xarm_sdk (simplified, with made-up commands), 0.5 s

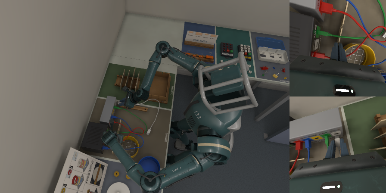R 553 -89 59, 67 -2 -74, -3 -100 0, 16. L 535 145 56, -1 -33 -94, -100 3 0, 2. Base. Camera 354 507 1221, 4 -50 -87, -99 -15 4
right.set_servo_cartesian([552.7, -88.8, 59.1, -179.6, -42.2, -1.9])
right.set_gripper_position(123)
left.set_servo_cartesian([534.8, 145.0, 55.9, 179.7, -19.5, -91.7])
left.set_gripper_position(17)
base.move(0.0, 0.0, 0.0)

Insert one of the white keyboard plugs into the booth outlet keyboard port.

right.set_servo_cartesian([575.9, -89.4, 59.4, -179.6, -42.2, -1.9])
right.set_gripper_position(0)
left.set_servo_cartesian([534.9, 145.1, 55.9, 179.8, -19.5, -91.7])
left.set_gripper_position(3)
